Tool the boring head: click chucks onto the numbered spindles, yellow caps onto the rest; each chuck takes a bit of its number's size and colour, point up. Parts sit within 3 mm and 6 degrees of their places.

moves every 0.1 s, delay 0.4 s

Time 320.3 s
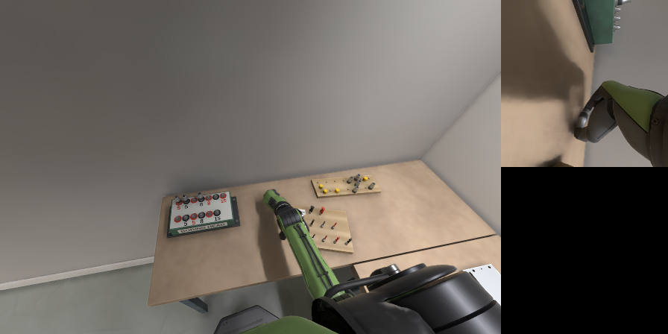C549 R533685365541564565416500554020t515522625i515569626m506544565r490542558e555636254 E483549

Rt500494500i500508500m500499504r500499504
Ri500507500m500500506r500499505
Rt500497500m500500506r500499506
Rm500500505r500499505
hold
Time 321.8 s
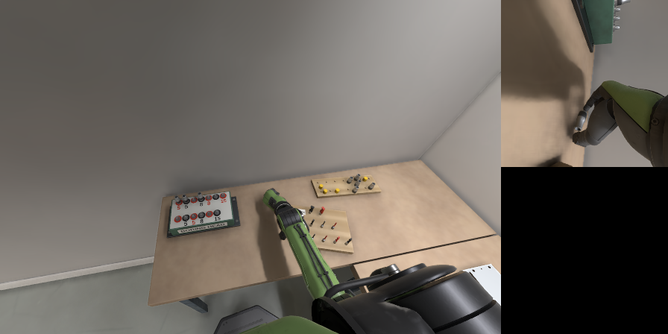C549 R533684365541564565416500554032t515514625i515578625m506543574r490540566e555635254 E483549

R500487501495505504500
R500488502491508507500
R500491503490510508500
R500493503490511508500
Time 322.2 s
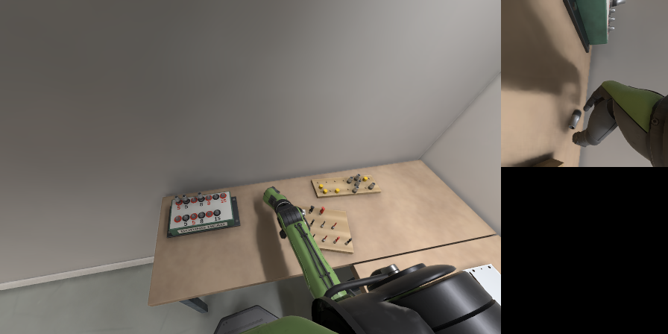C549 R533680365542565564416500555032t515514625i515578625m506543574r490540566e556635254 E483549

R500494503492510508500
R500496502494509507500
R501497501495507505500
R501497501495507505500
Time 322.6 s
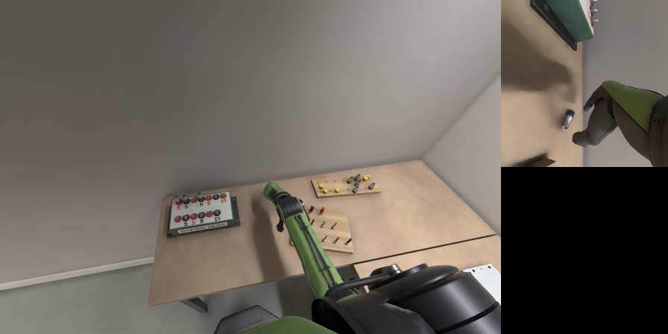C549 R534676365541578546426499567032t515514625i515578625m506543574r490540566e555635258 E483549

R500497501496507505500
R500497502496507505500
R501497501496507505500
R501497501496508505500
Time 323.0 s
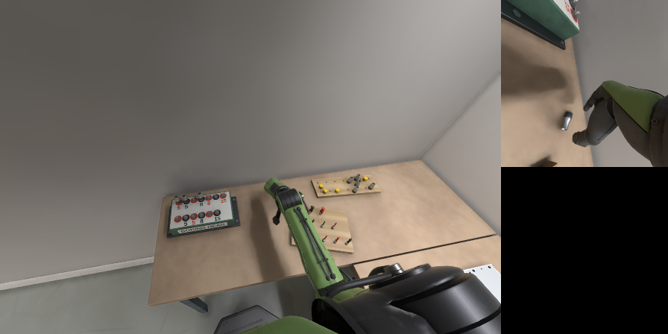C549 R534675365539584537433499575032t515514625i515578625m506543574r490540566e555634262 E483549

R501497501497508506500
R501497501497508506500
R501497501497508505500
R501498502497508505500
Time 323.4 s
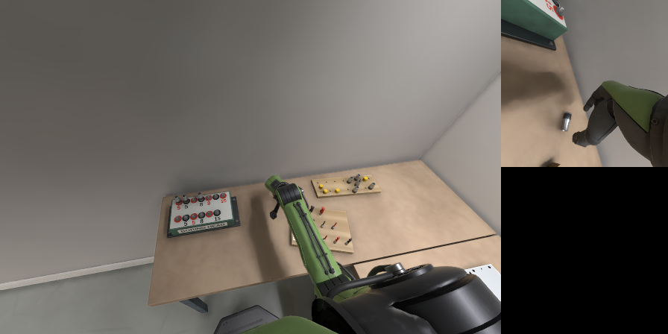C549 R534674366536589527442498582032t515514625i515578625m506543574r490540566e555634265 E483549

R501498502497508505500
R500498501498508506500
R500498500498508506500
R501497500498508505500
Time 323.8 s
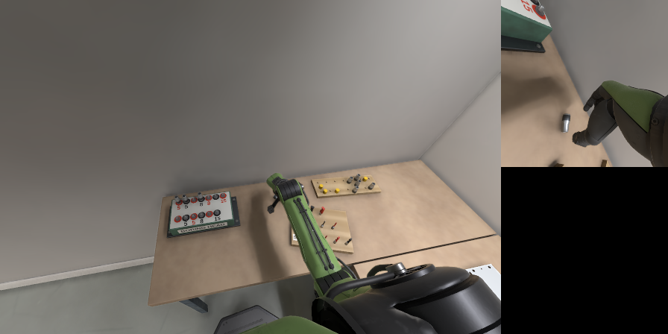C549 R534673366531593518454498589032t515514625i515578625m506543574r490540566e555633267 E483549

R501497501498508505500
R501498501498508505500
R501498501499508505500
R501498501499508506500
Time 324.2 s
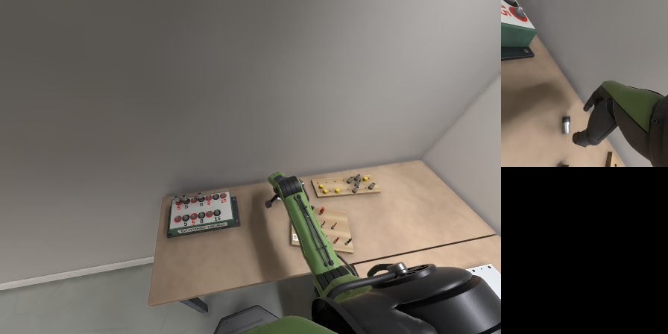C549 R534672366525596512465497594032t515514625i515578625m506543574r490540566e555633269 E483549

R501498501499509506500
R501498500499509506500
R501498500499508505500
R502498500499508505500
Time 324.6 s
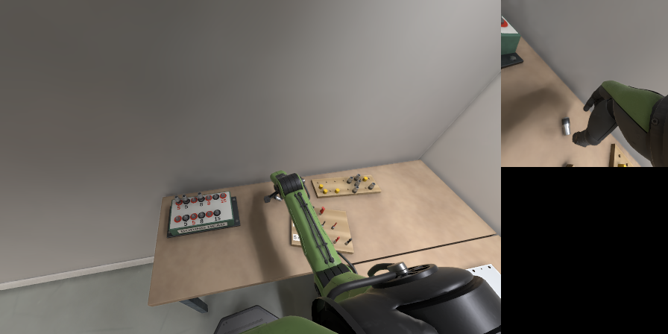C549 R534671366518598507478497597032t515514625i515578625m506543574r490540566e555632270 E483549

R502498501499509506500
R501498500500509506500
R501498500500509506500
R501498500500509506500
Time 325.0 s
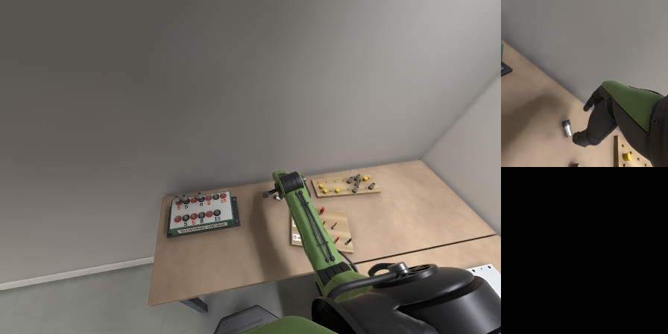C549 R535670366510599504490497600032t515514625i515578625m506543574r490540566e556632271 E483549

R501498500500508506500
R502498499501508506500
R502498499501508506500
R501497500501508506500
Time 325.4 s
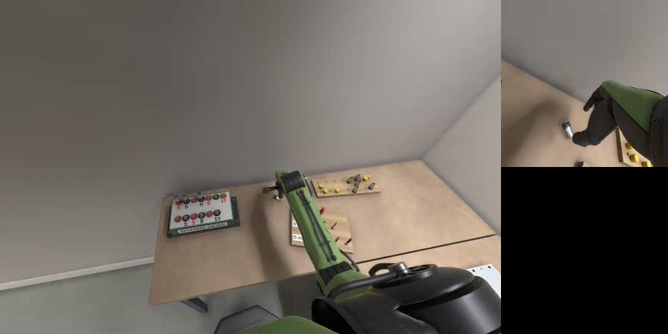C549 R535669366501600503504497600032t515514625i515578625m506543574r490540566e557632271 E483549

R501497500501508506500
R501498500501508506500
R502498500501508506500
R502498499502507506500
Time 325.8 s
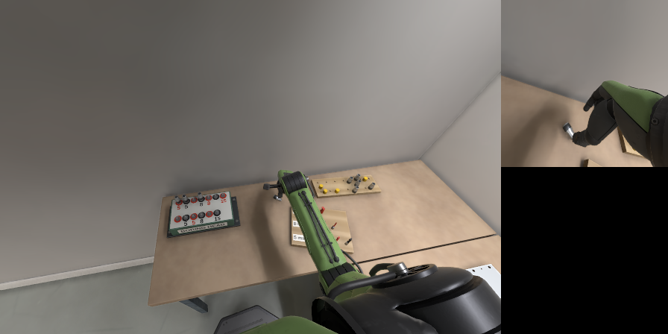C549 R535668366493600505517496599032t515514625i515578625m506543574r490540566e558632270 E483549

R501498499502507506500
R501498499502506506500
R501498500502506505500
R501498499502506505500
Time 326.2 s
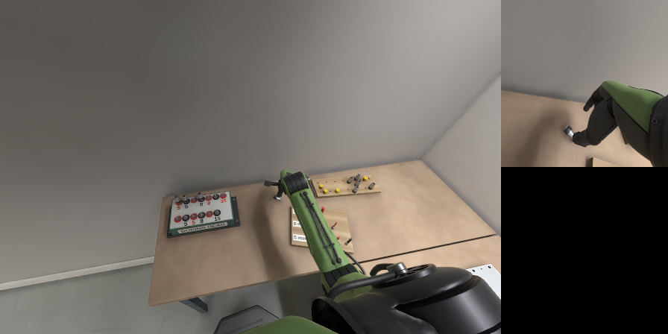C549 R535668366486599508527496596032t515514625i515578625m506543574r490540566e560632269 E483549

R500498499502505505500
R501498499502505505500
R501498499502504504500
R500499500501503503500
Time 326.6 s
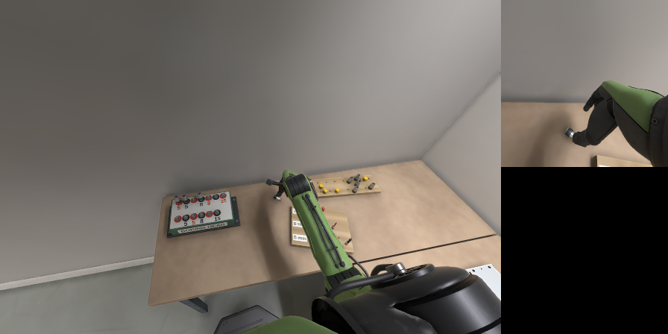C549 R535667366478597513537496593032t515514625i515578625m506543574r490540566e562632267 E483549

R500499500
hold
R500500500
hold
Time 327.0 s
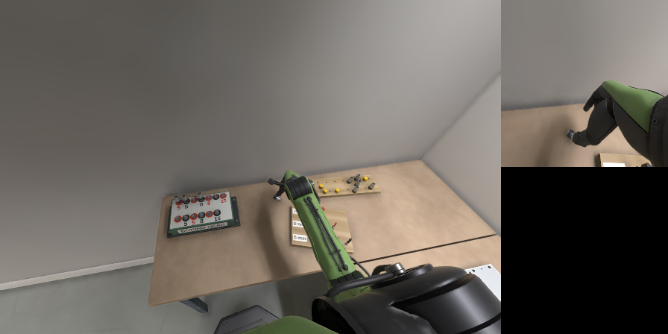C549 R535666366473595516542496591032t515514625i515578625m506543574r490540566e563632266 E483549

R500501500t500505500i500496500
R501505499t500511500i500495500
R502512497501499500500t500507500i500495500
R503523496501498500500t500505500i500495500
R503531496500498500500t500503500i500495500
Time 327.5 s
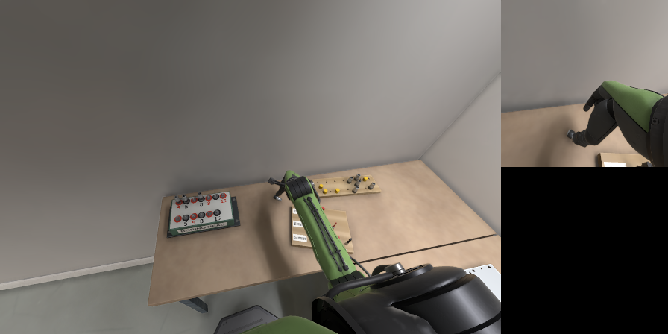C549 R535666366473595516542496591031t515515625i515578625m506543574r490540566e563632266 E483549

R502531497500498500500t500504499
R500526499500498500500t501514496i501487497m500500498r500500499
R500519500t500505499i500495499m500501500r500500501
R500512500500499500500t499498500i499501500m500500501
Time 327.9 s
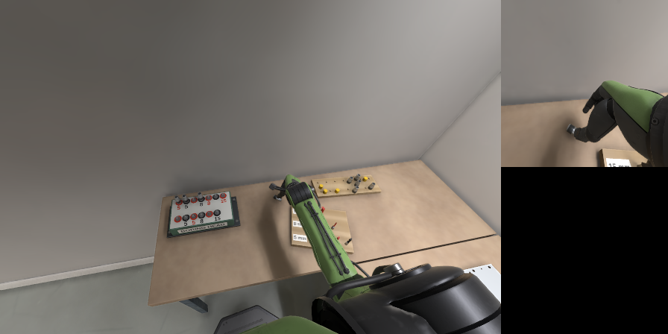C549 R536675365473595516540496591020t515523625i515571626m506543574r490540566e563633263 E483549

R500506500t499493502r500500501
hold
hold
Rt500496501
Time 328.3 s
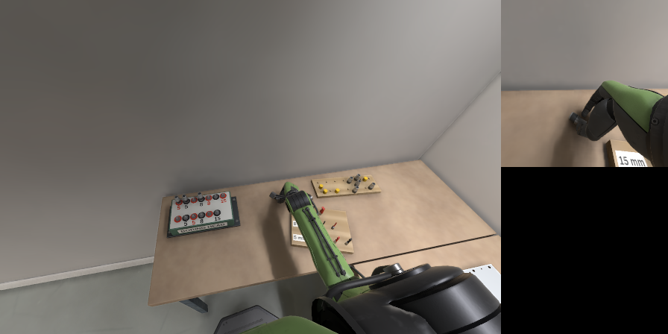C549 R537684364473595516538496592009t515530623i516565624m506544574r490540566e562633263 E483549

Rt500502500i500497500
Rt500504500i500496500
Ri500496500
Rt500504500i500496500
Rt499503500i500496500
Rt499503500i500496500
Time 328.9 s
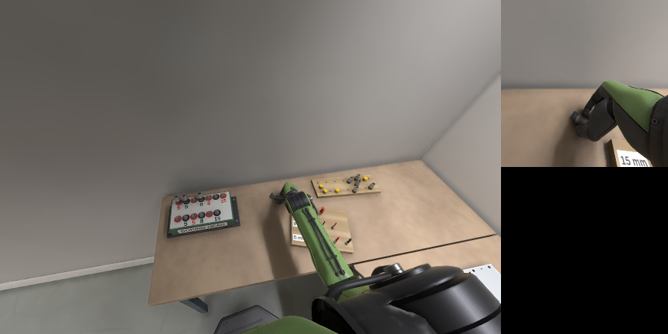C549 R536684364473595515538496592011t515529624i515566625m506543575r490540566e561633263 E483549

Rt499504500i500495500
Rt500504500i501495500
Rt500505500i501495500
Rt500505498i501496498m500500499r500500499
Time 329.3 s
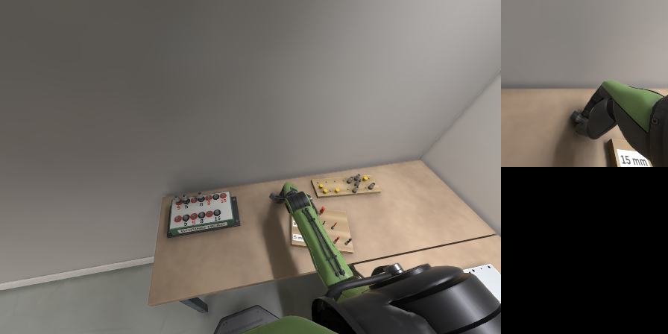C549 R536684364473595515538496592006t516532624i515562625m506543575r490540566e561633263 E483549

Rt500511496i501491496m500500497r500500497
Rt501515495i502487495
Rm500500497r500500497
Rm500500497r500500497
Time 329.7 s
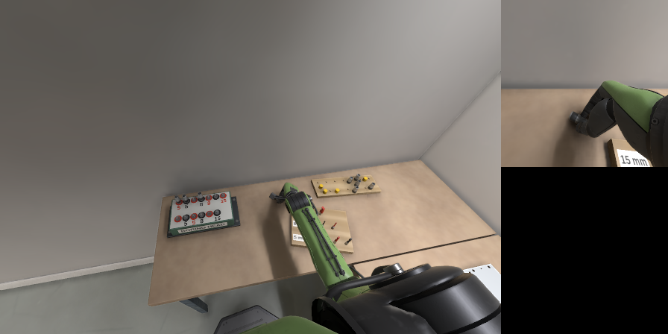C549 R536684364473595515538496592004t515533625i516559626m506543575r490540566e561633263 E483549

Rm500500497
Rm500500497r500500497
R501500501
R501497501m500500497r500501497
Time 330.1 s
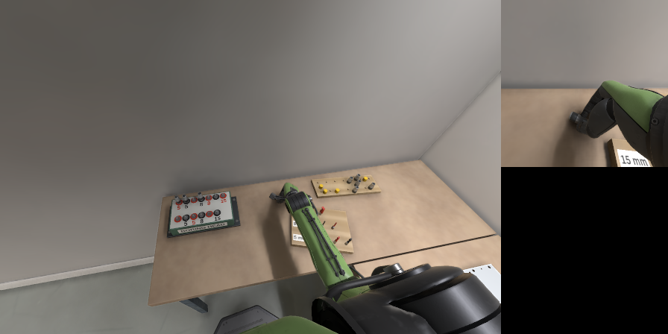C549 R536684364473595515538496592002t515534624i516559625m506544571r490540562e561633263 E483549

R501492501
R500486500500501500500t501509497i501491497m500500497r500501497
R499480500t501505498i500495498m500500497r500501498
R499472500500502500500m500501498
R500467500500503500500r500501501
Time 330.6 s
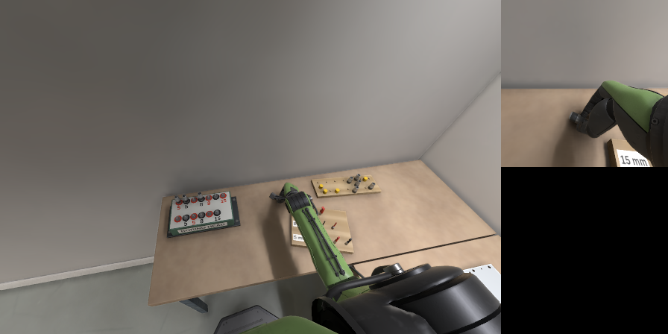C549 R537683364473595515538496592002t515534624i516559625m506544567r490541558e562633263 E483549

R500472500t502506499
R500482500500501500500
R499491500500501500500
hold
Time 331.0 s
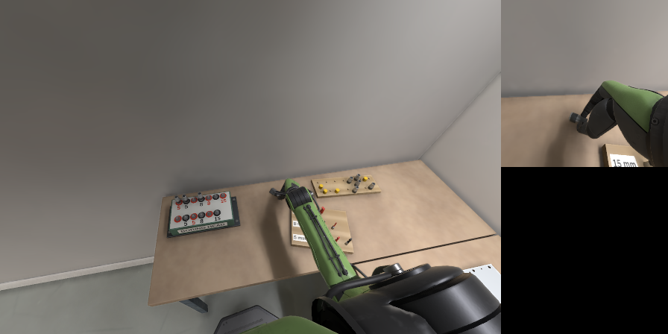C549 R537672364473595516541496591003t515533624i516559625m506545564r490542557e564632263 E483549

hold
hold
R499501499501497498500
R498501498502494496500
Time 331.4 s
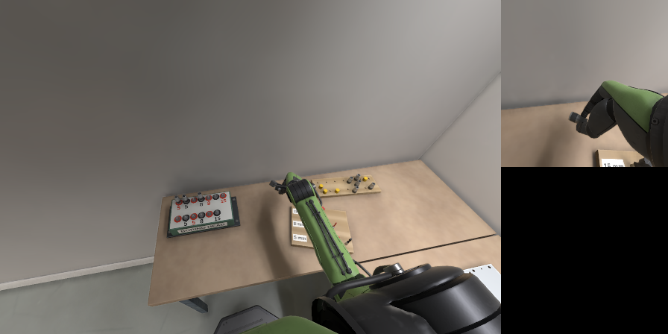C549 R537667364474595517542496590004t516533624i516559625m506545564r490543558e564632264 E483549

R497502498502492495500
R497502498502491494500
R497502498502490493500
R497502498503490493500
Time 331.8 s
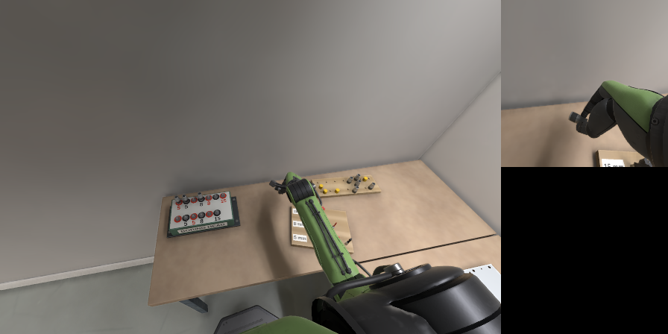C549 R536667364475595517540494592004t516533624i516559625m506545564r490543558e564632263 E483549

R498502498503490493500
R497502498503490492500
R497502498504489492500
R497502498504489491500
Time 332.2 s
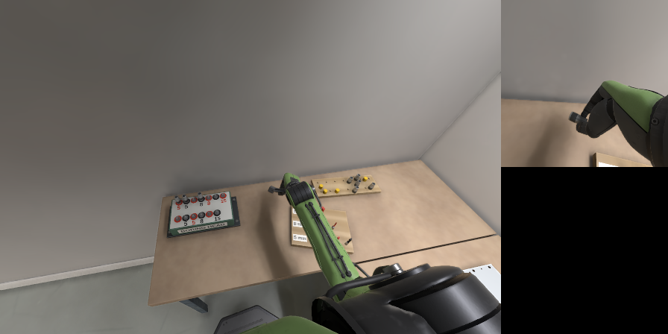C549 R535668363483597517524487596004t516533624i516559625m506545564r490543558e564633262 E483549

R497502498504488491500
R497502498504488491500
R497502498505488490500
R497501498505488490500
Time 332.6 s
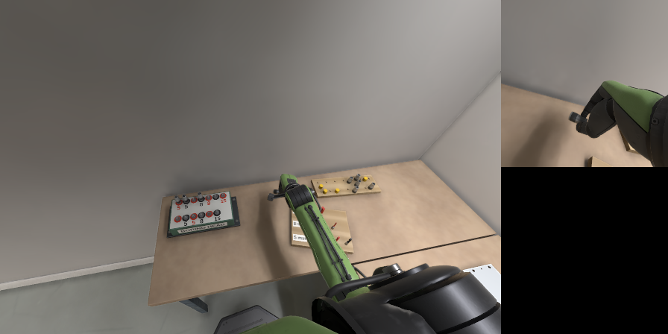C549 R535669363490598520509481598004t516533624i516559625m506545564r490543558e564633260 E483549

R497501498505488490500
R497501498505488489500
R498501498506488489500
R498501498506489489500
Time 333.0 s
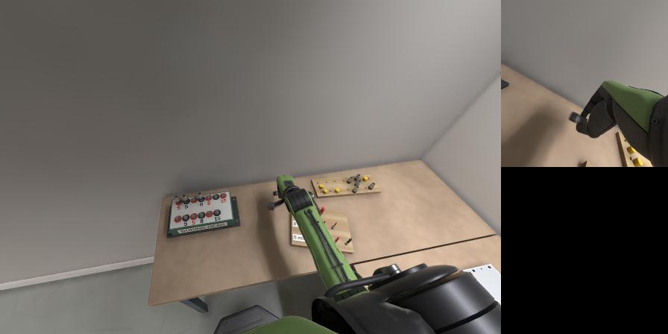C549 R534670362501597526488475596004t516533624i516559625m506545564r490543558e563634257 E483549

R498500498506489489500
R498500499506489488500
R497500499506489488500
R497499498506490488500
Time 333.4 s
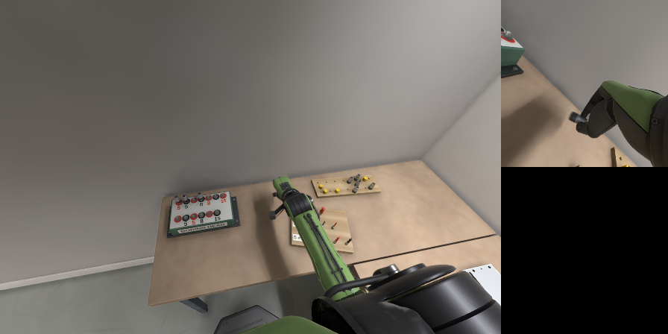C549 R534670362511593535467471590004t516533624i516559625m506545564r490543558e563634255 E483549

R498499498507490488500
R498498499507490488500
R499498499507491488500
R499498499507491489500
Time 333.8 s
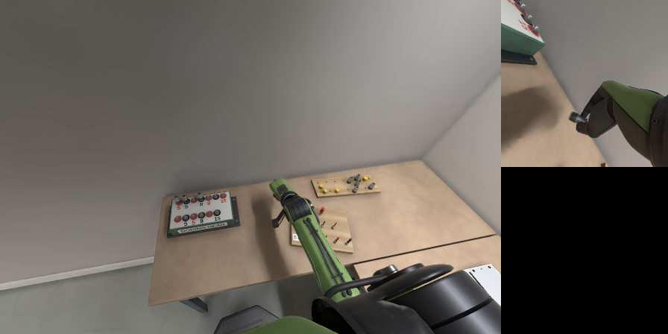C549 R533670362522586547446471579004t516533624i516559625m506545564r490543558e562634252 E483549

R498498498507492489500
R498497499507492489500
R498497499507492489500
R499498498506493489500
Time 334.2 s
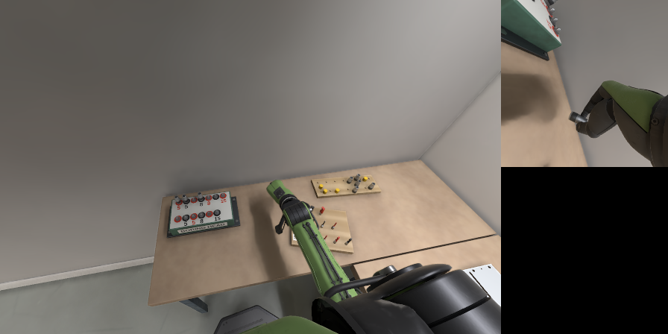C549 R533668362529575559430474567004t516533624i516559625m506545564r490543558e562635249 E483549

R499497498506493489500
R498496499507494490500
R498497499506494491500
R499497499506495491500
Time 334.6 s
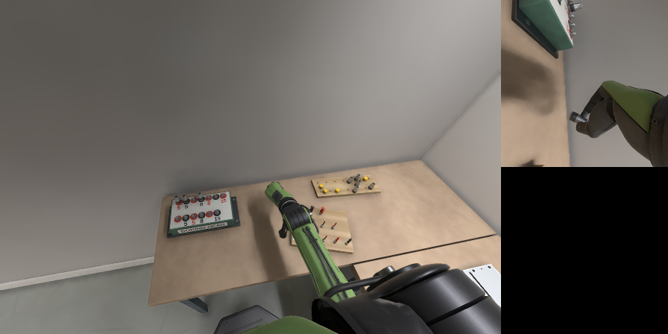C549 R533667362533564570420481556004t516533624i516559625m506545564r490543558e561635247 E483549

R499497499505495491500
R499497498505496491500
R499497498505496493500
R499497499504497494500
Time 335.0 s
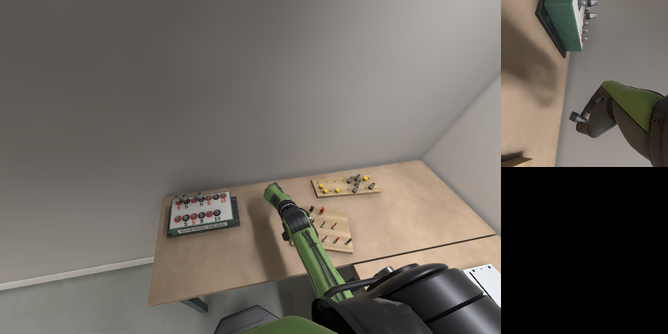C549 R532665362535553577414487549004t516533624i516559625m506545564r490543558e561635245 E483549

R500498500503498496500
R500499500
Rt500506498i501495499m500500501
hold
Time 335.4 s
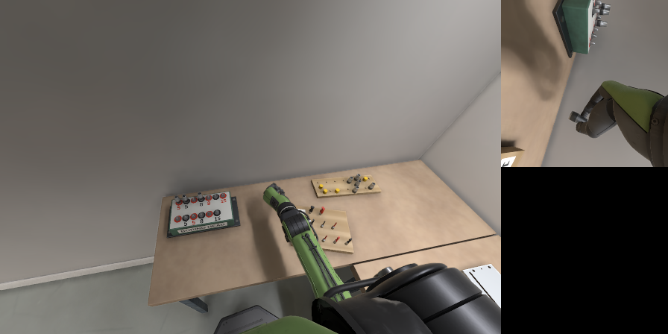C549 R532663361536542583409495542004t516533624i516559625m506545564r490543558e561635244 E483549

R500501500
R500509500
R500519500
R499531500
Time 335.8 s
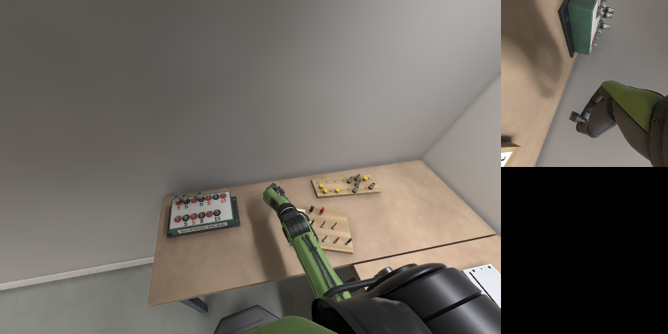C549 R532663361536540584409496541003t516534624i516560625m507545565r490543558e561635243 E483549

R499537500
R500530500
R500519499
R498510499
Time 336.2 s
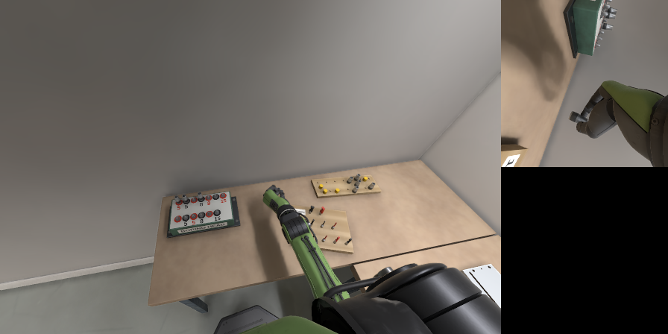C549 R532669361536540584409496541003t516534624i516560626m507545565r490543558e559635244 E483549

R497505498499500500500
R498502499
hold
hold
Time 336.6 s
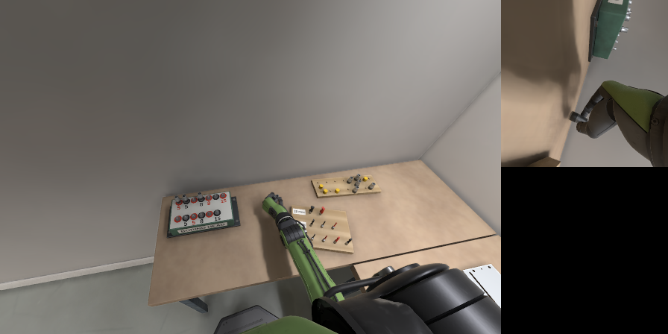C549 R531681361536540584409495541003t515534624i516560626m507545565r490543558e556636246 E483549

hold
R500501499t501502499i500497499
Rt501500500i500499500
Rt500499500i500502500
Rt500497500i500503500
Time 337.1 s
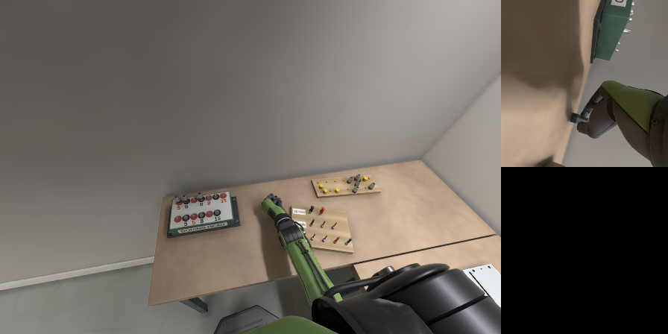C549 R531681361536541584409496541003t514534624i516560626m507545565r490543558e556636246 E483549

Rt501496500i500504500
Rt501493500i500507500m500500502r500499502
Ri499506500m500501503r500499505
Rm500499506r500499505
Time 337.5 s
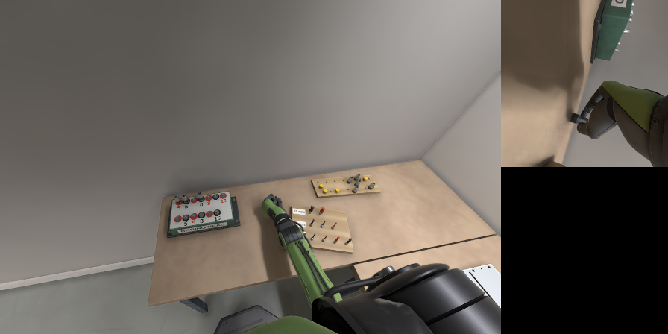C549 R531681361536541584409496541007t514532624i516562626m507545565r490543558e556636245 E483549

Ri499501500r500499505
Rm500500503r500499504
R499498498m500500502
R497496493t500499501m500500502
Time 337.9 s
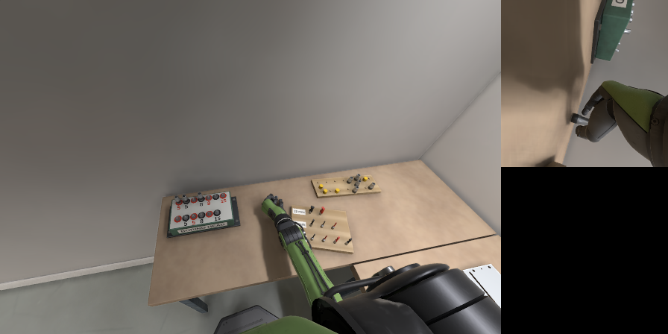C549 R531681361536541584409496541016t515526624i515569626m507544569r490541562e556636245 E483549

R495491489500499500500m500499503
R495486487
R496476490
R498463496
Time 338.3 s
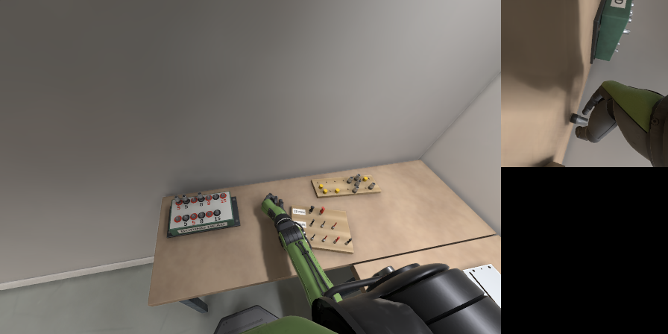C549 R530680359536541584409496541016t515526624i515569626m507544572r490541566e556636244 E483549

R500460500
R500469500
R500482500
R500492500
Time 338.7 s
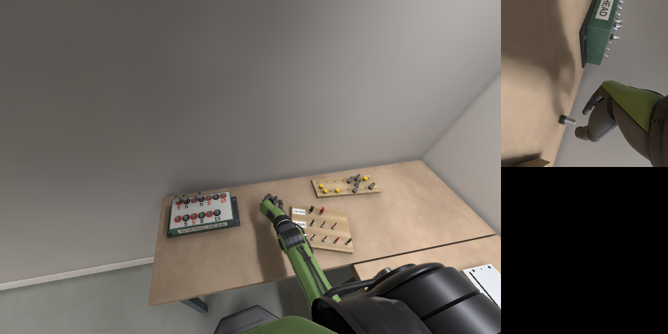C549 R529667356535541584409496540016t515525625i515569626m507543574r490541566e557635239 E483549

hold
hold
R500501502498501502500
R500501504496503505500
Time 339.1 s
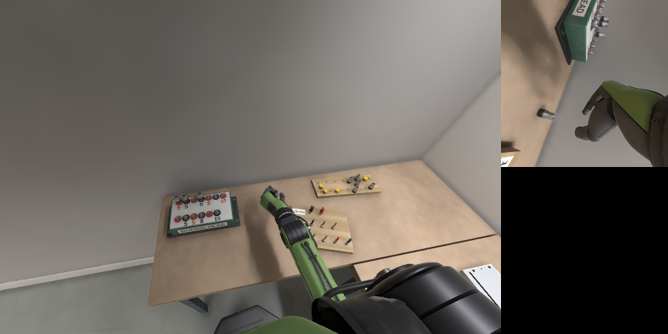C549 R529661355535541584409496540016t515525625i515569626m507543574r490541566e559635238 E483549

R500501505494504507500
R501501505493505507500
R501500505493505508500
R500499505493506509500
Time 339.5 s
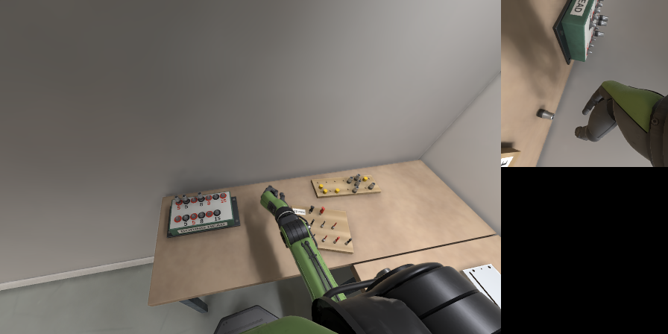C549 R529661356535546582410493543016t515525625i515569626m507543574r490541566e559635239 E483549

R500499505493506509500
R500499505492507509500
R501499505492508510500
R501498505492508510500
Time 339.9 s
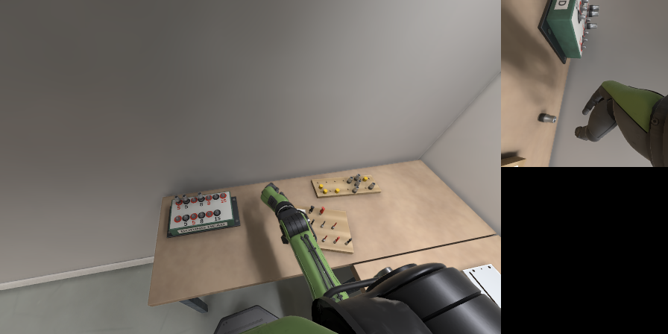C549 R529662358535557574414488550016t515525625i515569626m507543574r490541566e559635243 E483549

R501498504491509510500
R501497504491510510500
R501496505492510511500
R501496504492510511500
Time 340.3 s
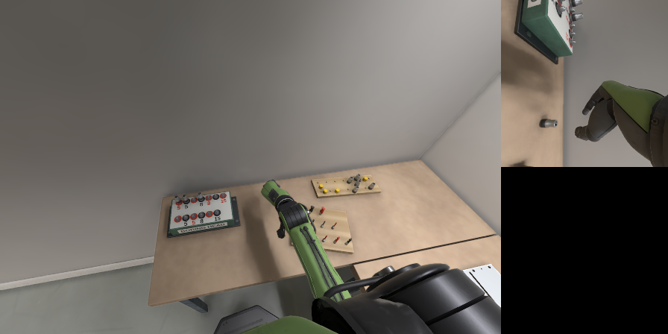C549 R529662360533572561424482562016t515525625i515569626m507543574r490541566e559635248 E483549

R502495504492511510500
R502495503492511510500
R501494503492512510500
R501494503492512510500
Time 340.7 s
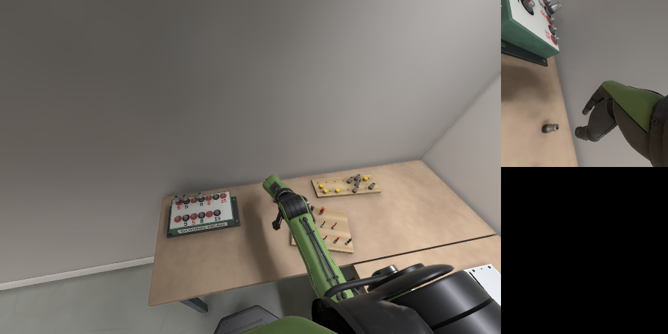C549 R530661361529584546438480576016t515525625i515569626m507543574r490541566e558635253 E483549

R502493503493512510500
R502493502493513509500
R502492502493513509500
R502492502494512508500
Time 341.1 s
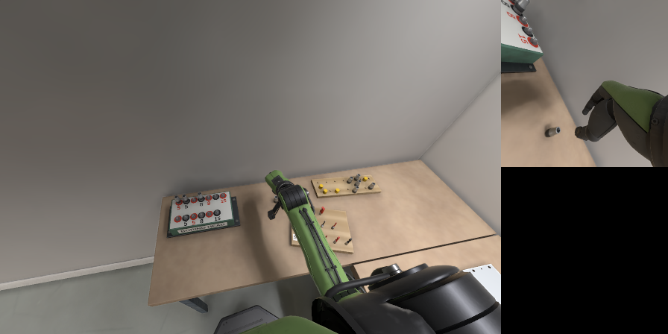C549 R530659362524591533453481586016t515525625i515569626m507543574r490541566e558634259 E483549

R502492501494512508500
R502492501495512508500
R502492501495512507500
R502493501495511506500
